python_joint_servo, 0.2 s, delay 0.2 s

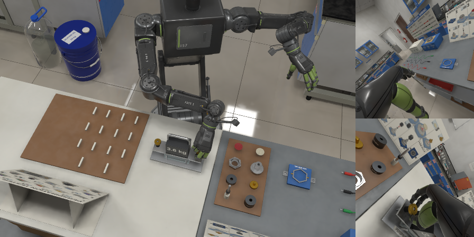R joints 80 4 -81 68 38 -98 69, 597 -39 99, -8 -27 -96, 96 -28 -1, 23, tips 8 25 124, 26 64 125, 3 63 126, -9 42 56, -22 42 51. L joints 13 84 16 133 55 -96 63, 400 421 269, 22 13 -97, -83 -49 -26, 96, tips 15 12 123, 21 -106 124, 4 -106 125, -13 -107 122, -28 -104 102. Torso joints 423. Base. Camera 1348 -259 1510, -55 9 -83, 13 99 2
right.servo_j([1.393, 0.072, -1.412, 1.179, 0.659, -1.717, 1.196])
right.gripper.move(0.023)
right.move_thumb(0.008, 0.025, 0.124)
right.move_index(0.026, 0.064, 0.125)
right.move_middle(0.003, 0.063, 0.126)
right.move_ring(-0.009, 0.042, 0.056)
right.move_little(-0.022, 0.042, 0.051)
left.servo_j([0.219, 1.459, 0.271, 2.330, 0.959, -1.670, 1.101])
left.gripper.move(0.096)
left.move_thumb(0.015, 0.012, 0.123)
left.move_index(0.021, -0.106, 0.124)
left.move_middle(0.004, -0.106, 0.125)
left.move_ring(-0.013, -0.107, 0.122)
left.move_little(-0.028, -0.104, 0.102)
torso.move(0.423)
base.move(0.000, 0.000, 0.000)

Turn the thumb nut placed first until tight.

right.servo_j([1.392, 0.072, -1.410, 1.182, 0.662, -1.715, 1.194])
right.gripper.move(0.038)
right.move_thumb(0.014, 0.021, 0.125)
right.move_index(0.025, 0.072, 0.125)
right.move_middle(0.004, 0.075, 0.125)
right.move_ring(-0.010, 0.041, 0.062)
right.move_little(-0.021, 0.039, 0.055)
left.servo_j([0.221, 1.463, 0.270, 2.334, 0.962, -1.671, 1.106])
base.move(0.000, 0.000, 0.001)
